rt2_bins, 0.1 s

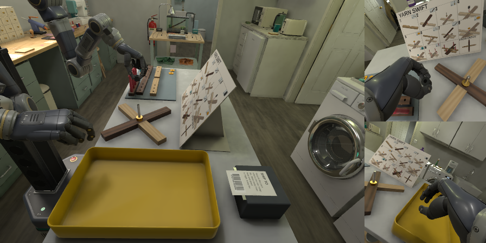R 386 -354 953, 39 34 -86, 88 13 45, 12, tips 15 33 124, 24 60 126, 6 60 125, -10 40 66, -21 39 60. L 451 45 962, 11 -31 -94, -96 -28 -2, 16, tips 16 -32 124, 24 -60 125, 6 -65 124, -10 -43 56, -22 -41 51. Base. Camera 615 -716 1276, 6 81 -58, 100 -2 6

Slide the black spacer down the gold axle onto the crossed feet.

0 128 128 128 128 128 128 222 128 128 128 128 128 128 128 128 128 128 128 128 128 128 128 131 108 127 130 127 128 252 128 128 128 128 128 128 128 128 128 128 128 128 128 128 128 128 128 128
